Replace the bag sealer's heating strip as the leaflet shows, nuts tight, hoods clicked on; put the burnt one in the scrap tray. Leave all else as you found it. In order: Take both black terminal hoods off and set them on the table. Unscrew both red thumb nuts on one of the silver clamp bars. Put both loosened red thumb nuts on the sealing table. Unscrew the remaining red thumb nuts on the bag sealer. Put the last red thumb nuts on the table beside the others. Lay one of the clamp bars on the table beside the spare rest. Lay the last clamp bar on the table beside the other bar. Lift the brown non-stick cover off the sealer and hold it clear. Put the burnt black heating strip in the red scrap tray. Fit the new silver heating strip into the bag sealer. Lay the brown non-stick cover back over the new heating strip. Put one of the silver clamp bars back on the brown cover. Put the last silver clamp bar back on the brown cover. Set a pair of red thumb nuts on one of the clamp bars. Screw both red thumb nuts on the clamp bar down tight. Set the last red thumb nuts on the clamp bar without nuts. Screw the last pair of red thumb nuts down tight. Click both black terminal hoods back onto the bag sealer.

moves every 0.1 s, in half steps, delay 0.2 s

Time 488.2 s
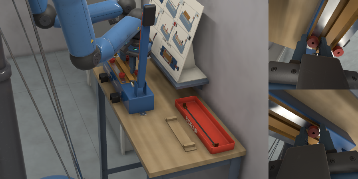C532 R505719636500600500593500463029e462663569 L494719667500600500422500437029e416664650

R500500500500394500500 L500500500500394500500
R500500500500392500500 L500498500500392500500
R500498500500392500500 L498498499500392500500
R500498500500394500500 L500500500500392500500
R500500500500394500500 L500500500500394500500
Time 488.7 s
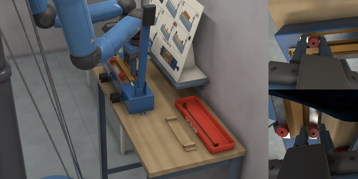C532 R505719636500600500580500560029e462663569 L494719667500600500512500401029e416664650

R500500500500392500500 L500498500500394500500
R500500500500400500500 L500498500498400499500
R500500500502438501500 L500500500498438499500
R498500499502478501500 L498500499500478500500
hold
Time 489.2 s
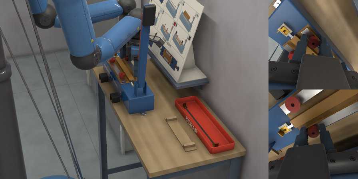C532 R505719636500600499503501600029e462663569 L494719667500600500585500447029e416664650

R500498500501500498484 L500500500500500500484
L500500500
R500500500
hold
hold
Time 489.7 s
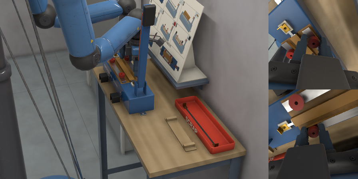C532 R505719636500600500493500600024e461663569 L494719667500600500590500456029e416664650

hold
R500500500500508500500 L497500501500508500500
R500500500500546500500 L497500501500546500500
R500500500499586502500 L497500501500586500500
R500500500499604502500 L497500501500604500500
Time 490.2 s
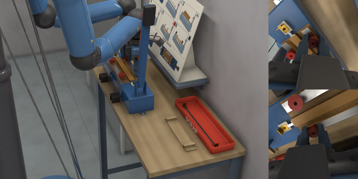C532 R505719636500600500500500600023e461663569 L494719667500600500586500450023e416664650

R500500500500606500500 L497500501500608500500
R500500500500606500500 L497500501500608500500
R500500500500608500500 L497500501502608501500
R500500500500608500500 L497500501502610501500
R500500500500608500500 L497500501500610500500
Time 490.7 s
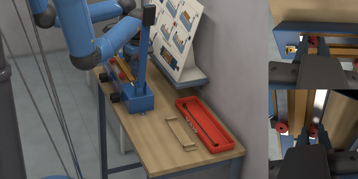C532 R505719636500600500583500556023e461663569 L494719667500600500507500400023e416664650

R500500500500606500500 L497500501500608500500
R498500499500606500500 L497500501500608500500
R498500499500608500500 L497500501500608500500
R498500499500608500500 L497500501501608498500
R498500499500608500500 L497500501501610498500
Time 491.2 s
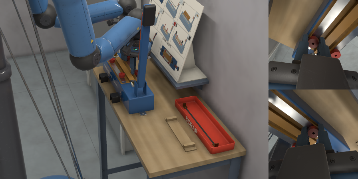C532 R505719636500600500595500468023e461663569 L494719667500600499425499434023e416664650

R498500499500606500500 L497500501500608500500
R498500499500606500500 L497500501500608500500
R498500499500608500500 L497500501501608498500
R498500499500608500500 L497500501500608500500
R498500499500600500510 L497500501500602500510
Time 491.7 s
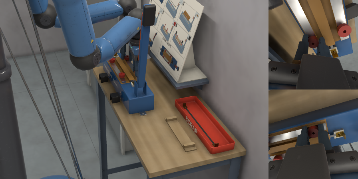C532 R505719636500600500523500403023e461663569 L494719667500600500404500529023e416664650

R500500500500562500506 L497500501500564500506
L497500501500522500500
hold
hold
hold
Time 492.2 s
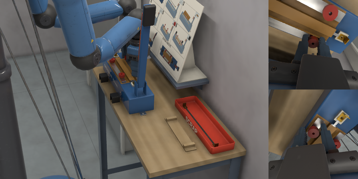C532 R505719636500600500456500410033e461663569 L494719667500600500445500583024e416664650

R500500500500494500500 L501498498500492500500
R500500500500456500500 L501498498500456500500
R500500500502414501500 L500500500500416500500
R498498499502396501500 L500500500500396500500
R498498499500394500500 L500500500500392500500
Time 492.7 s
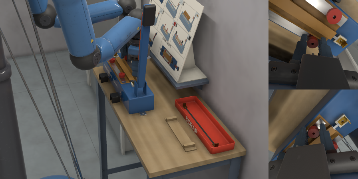C532 R505719636500600500478500403029e461663569 L494719667500600500427500568029e416664650

R500500500500392500500 L500498500500392500500
R500500500500392500500 L500500500500392500500
R500500500500394500500 L500500500500394500500
R500500500500394500500 L500500500500394500500
R500498500500392500500 L500498500500392500500
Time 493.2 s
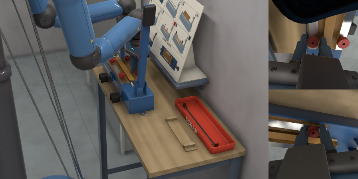C532 R505719636500600500571500430029e461663569 L494719667500600500404500474029e416664650

R500498500500392500500 L500500500500392500500
R500500500501392498500 L498500499500394500500
R500500500501392498500 L498500499500394500500
R498500499500394500500 L500498500500392500500
R500500500500394500500 L500498500500392500500
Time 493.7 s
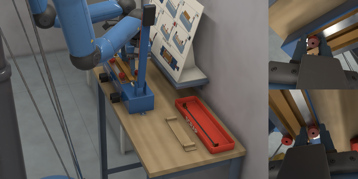C532 R505719636500600500599500514029e461663569 L494719667500600500462500408029e416664650

R500500500500394500500 L500500500500394500500
R500498500500392500500 L500500500500392500500
R500498500500392500500 L500500500500392500500
R500500500500400500500 L500500500500400500500
R498500499500438500500 L500500500500438500500
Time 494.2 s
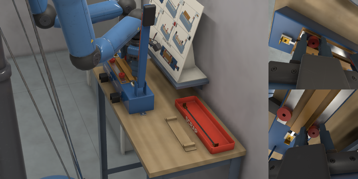C532 R505719636500600500541500591029e461663569 L494719667500600500559500419029e416664650

R500500500500478500500
R500500500
R500500500500500500484 L500498500498500499484
hold
L500500500500500500500
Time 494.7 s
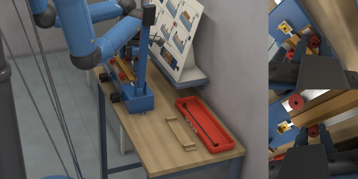C532 R505719636500600500493500600029e462663569 L494719667500600500590500455029e416664650

hold
hold
hold
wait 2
R500498500501546498500 L497500501500546500500
R500498500500592500500 L497500501500590500500
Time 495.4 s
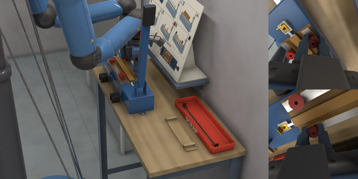C532 R505719636500600500493500600023e462663569 L494719667500600500590500456023e416664650

R500498500500606500500 L497500501500606500500
R500498500500606500500 L497500501500608500500
R500498500500606500500 L497500501500608500500
R500500500500608500500 L497500501500608500500
R500498500498608499500 L497500501500608500500
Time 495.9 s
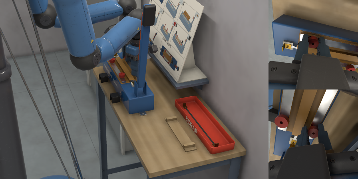C532 R505719636500600500562500578023e461663569 L494719667500600500537500407023e416664650

R500498500500608500500 L497500501500610500500
R500498500500606500500 L497500501500610500500
R500498500500606500500 L497500501500608500500
R500498500500608500500 L497500501500608500500
R500498500500608500500 L497500501500608500500
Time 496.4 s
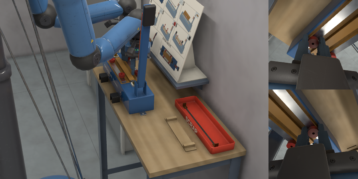C532 R505719636500600500598500478023e461663569 L494719667500600500432500427023e416664650

R500498500500606500500 L497500501500608500500
R500498500500606500500 L497500501500608500500
R500498500500608500500 L497500501500608500500
R500498500500608500500 L497500501500608500500
R500498500500608500500 L497500501500610500500
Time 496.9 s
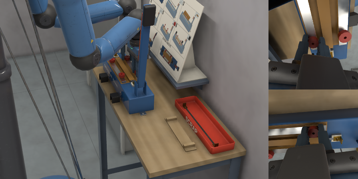C532 R505719636500600500533500405023e461663569 L494719667500600500402500519023e416664650

R500500500500600500510 L497500501500602500510
R500500500500562500506 L497500501500564500506
R500498500500522500500 L497500501500524500500
hold
hold
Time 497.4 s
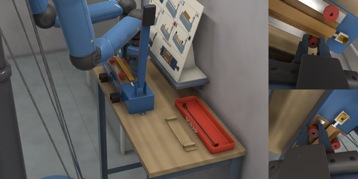C532 R505719636500600500457500410023e461663569 L494719667500600500444500583025e416664650

R498500499
R498500499500496500500 L503498499500496500500
R500500500500472500500 L503498499500472500500
R500500500500446500500 L500500500500446500500
R500500500500434500500 L498500499500432500500
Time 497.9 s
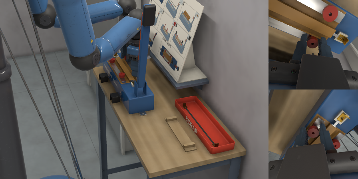C532 R505719636500600500460500409029e461663569 L494719667500600500441500581029e416664650

R498500499500436500500 L498500499500436500500
R500500500500460500500 L500500500500460500500
hold
R500498500 L500498500
R498498499500500500484 L500498500500500500484
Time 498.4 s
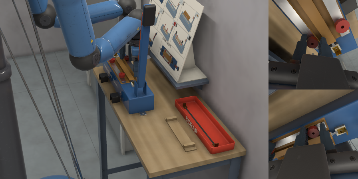C532 R505719636500600500506500400029e461663568 L494719667500600500410500544029e416664650

hold
R500500500
hold
hold
hold
R500500500498504499500 L497500501500504500500
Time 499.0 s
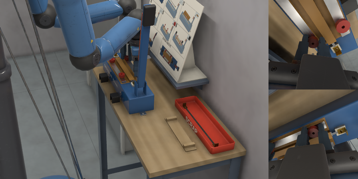C532 R505719636500600501507501400024e461663568 L494719667500600500410500544023e416664650

R500500500498522499500 L497500501500522500500
R500500500500542500500 L497500501500544500500
R500500500500552500500 L497500501500554500500
R500500500500554500500 L497500501500554500500
R500500500500554500500 L497500501500556500500
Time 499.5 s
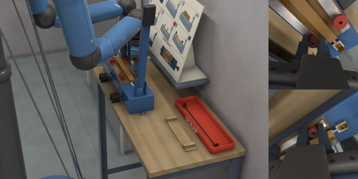C532 R505719636500600500486500401023e461663569 L494719667500600500421500561023e416664650

R500500500500552500500 L497500501500554500500
R498500499500534500500 L497500501502534501500
hold
L497500501500506500500
hold
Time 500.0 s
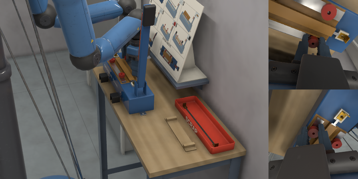C532 R505719636500600500450500413024e461663569 L494719667500600500449500586024e416664650

hold
R498500499500502500510 L497500501500502500510
R498500499500502500507 L497500501500502500507
hold
hold
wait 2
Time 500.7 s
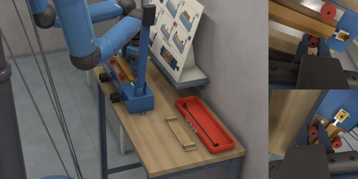C532 R505720636500600500450500413031e461663569 L494719667500600500450500587030e416664650

R502494501 L501496498
R502476501 L501478498
R497462498500496500511 L500462500500496500511
R478472485500476500500 L492472498499476502500
R458490469500454500500 L484490496499452502500
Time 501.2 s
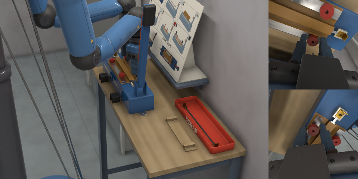C532 R505716636500600500450500414031e461663569 L494716667500600500450500587031e416664650

R443498458500440500500 L479498493500436500500
R437500453500432500500 L477500492500428500500
R434500451499428502500 L477500492500426500500
R437506453499430502500 L479500493500424500500
R455534465500448500500 L479500493502424501500
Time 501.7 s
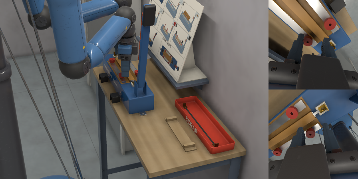C532 R492714626500600500498500400042e454665558 L490714665500600500413500550042e412665649

R471562479500468500500 L479500493500426500500
R485562489499484502500 L479500493500426500500
R497548498 L476500493499424502500
R502526501 L477500492499424502500
L479502493500424500500
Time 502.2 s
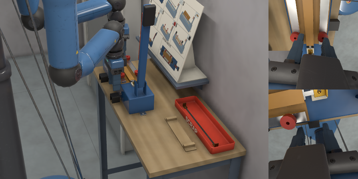C532 R482725619500600500533500406042e448665547 L484714663500600500402500481042e406665648

L479500493500424500500
L477500492500426500500
L477498492500426500500
L479500493500424500500
L479500493500424500500
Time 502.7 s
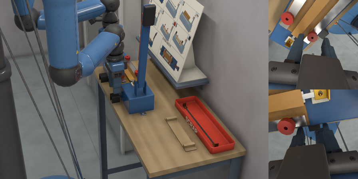C532 R483727619500600500533500405042e448665547 L478714661500600500439500421042e400666647

L478500494500424500500
L476500493500426500500
L479504493500428500500
L483532493500442500500
L489558496500458500500
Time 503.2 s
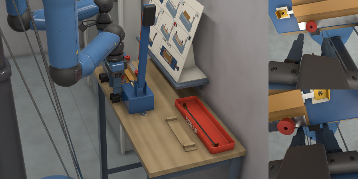C532 R483727619500600500533500405042e448665547 L471714659500600500506500400042e394665646

L492562498500478500500
L498548499498494499500
L500526500
L500508500
hold
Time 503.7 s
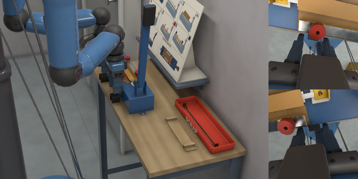C532 R483727619500600500532500405042e448665547 L469727658500600500532500405042e390665645

hold
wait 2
L502500501
L503500499
hold
L500498500
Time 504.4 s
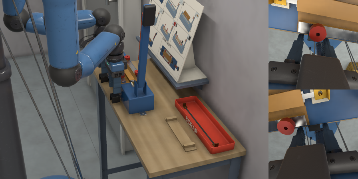C532 R483727619500600500533500405042e448665547 L469727658500600500532500405042e390665645

hold
hold
R498520499 L499520497
R498540496 L498540496500498500500
R498542496 L499544497
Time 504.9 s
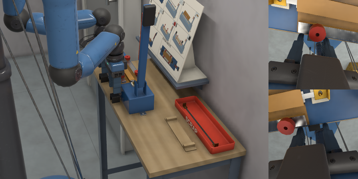C532 R483728619500600500532500405042e448665547 L470728658500600500532500405042e391665645

R498534499 L500534500
R500520500 L500518500
hold
hold
R500498500501500498473 L498500499500500500473
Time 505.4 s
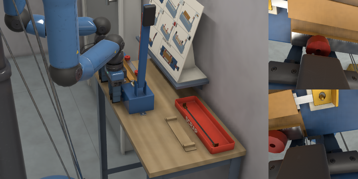C532 R482737619500600500533500405042e448665547 L469737658500600500533500405042e391665645

hold
hold
R500500500
hold
hold
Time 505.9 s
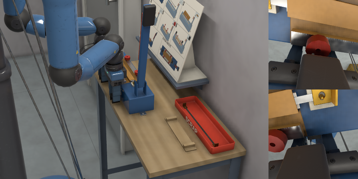C532 R482736619500600500533500405036e448665547 L469737658500600500533500405042e391665645

hold
hold
hold
hold
R500478500 L500476500
R500452500 L500450500
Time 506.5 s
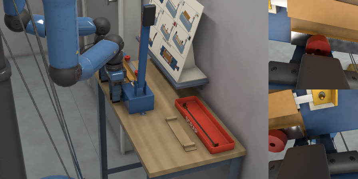C532 R482736619500600500533500405029e448665547 L469737658500600500533500405029e391665645

R500424500 L500424500
R500408500 L500408500
R499406502 L500408500
R502420501499504502500 L502420501501504503500
R511454501499526502500 L507452511501524503500
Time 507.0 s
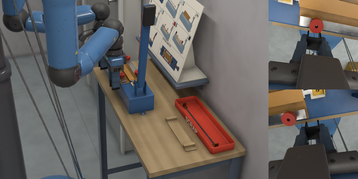C532 R482719619501600501533501405029e448665546 L469719658501600500533500405029e390665645

R521484503497548501500 L515484522500548500500
R529498502498562499500 L520500530500564500500
R530500503500572500500 L522500531500572500500
R531500502500574500500 L522500531500574500500
R531500502501574498500 L521500532500574500500
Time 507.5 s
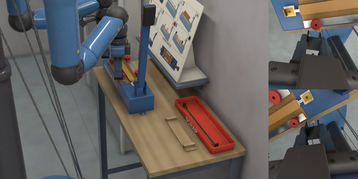C532 R487710619500600500494500400029e449666550 L473710663500600500494500400029e395665646

R531500502501574498500 L521498532503574499500
R530500501500574500500 L521498532503574499500
R531498502500574500500 L521500532500574500500
R530500503501572498500 L522500531500574500500
R527504501502566497500 L518504529502568497500
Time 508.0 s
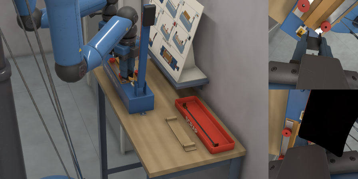C532 R495710620500600500430500428029e452666554 L478710672500600500431500428029e402666648

R521510500502556492500 L514510524505556491500
R510520499506534485500 L505522512507534483500
R499528497508510477500 L497528501507512479500
R495518497505500482500 L495518497506500485500
hold
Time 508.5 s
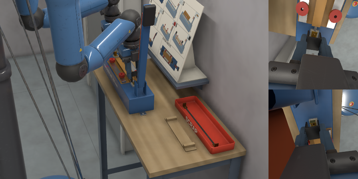C532 R501714620508600503405509469029e452666554 L482714677508600503405509469029e404665648

R500500500 L500500500501500498500
hold
hold
hold
R497504501 L498504499
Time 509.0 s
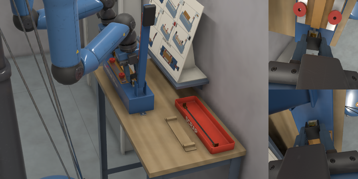C532 R501715620514599504406514468029e449666550 L481716677513599505406514469029e399666647

R497510501 L498510499
R502508501 L502508501
R506504501 L505504503
R506504501500500504500 L506504501498500503500
R503506502498500508500 L504506500496500507500
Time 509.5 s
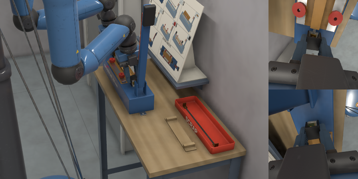C532 R500717620514599504406514468029e450666550 L481717677513599505406514468029e399666647

R502508501496500516500 L503508502495500513500
R502508501493500521500 L502508501494500519500
R502506501494500515500 L502506501496500516500
L500502500
hold
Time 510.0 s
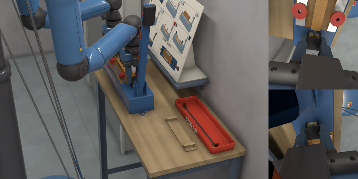C532 R501719620501600500405501468029e453665555 L482719678501600500405501468029e406665649

hold
R498508499 L500508500
R498514499 L500514500
R498520499 L500520500
R498526499 L500524500
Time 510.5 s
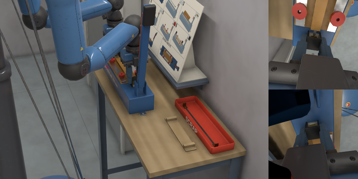C532 R501719620500600500405500468029e454665556 L482719678500600500405500468029e407665650

L500524500
L500522500
R498516499 L500516500
R498510499 L500508500
R498502499 L500500500
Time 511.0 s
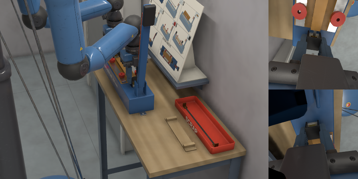C532 R501719620501600500405501468029e454665557 L482719678501600500405501468029e408665650

R498496499 L500494500
R498494499
hold
hold
R498494499502500501517 L500494500500500500517
hold
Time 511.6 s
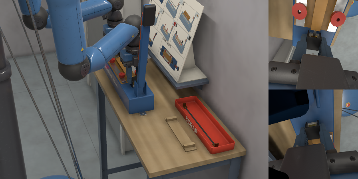C532 R501719620501600500405500468029e454666556 L482719678500600500405500468029e407665650

hold
hold
hold
R500500500499500502500 L498500499
R500494500 L498494499
R500484500 L500484500
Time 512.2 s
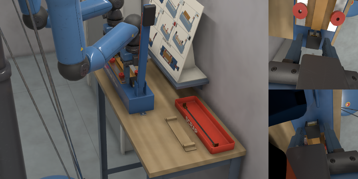C532 R501718620500600500405500468046e454665556 L482718678500600500405500468046e407665650

R500472500 L500472500
R500462500 L498462499
R487464495500500500514 L486462497500500500514
R462476490 L462474494
R440482484 L439484490
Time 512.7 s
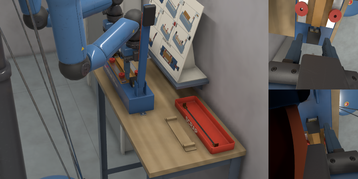C532 R501712620500600500405500468046e454665557 L482712678500600500405500468046e408665650

R425482478 L422484488
R421482478 L418482486
R425484478 L420482487
R439486481 L434486490
R456490489 L456490493
